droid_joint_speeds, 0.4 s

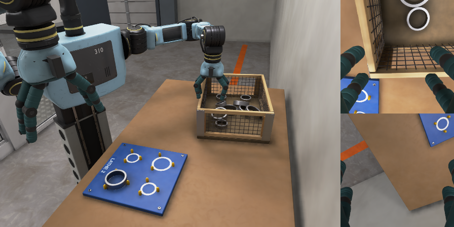R joints 144 36 -126 75 -51 102 119, 492 -254 395, 0 0 -100, 0 100 0, 112, tips 19 -66 131, 19 66 131, -19 66 131, -19 -66 131. L joints 85 78 -76 118 -86 98 72, 403 319 182, -1 -2 -100, 86 51 -1, 72, tips 19 44 131, 19 -44 131, -19 -44 131, -19 44 131. Torso joints 730. Base. Camera 926 -385 633, -63 58 -52, 70 71 -6

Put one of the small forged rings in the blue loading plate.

[0.00, 0.00, 0.00, 0.00, 0.00, 0.00, 0.00, 0.00, 0.000, 0.000, 0.000, 0.000, 0.000, 0.000, 0.000, 0.000, 0.000, 0.000, 0.000, 0.000, -0.15, 0.17, -0.04, -0.21, -0.09, -0.17, -0.09, 0.36, 0.000, 0.000, 0.000, 0.000, 0.000, 0.000, 0.000, 0.000, 0.000, 0.000, 0.000, 0.000, 0.000, 0.000, 0.000, 0.000]
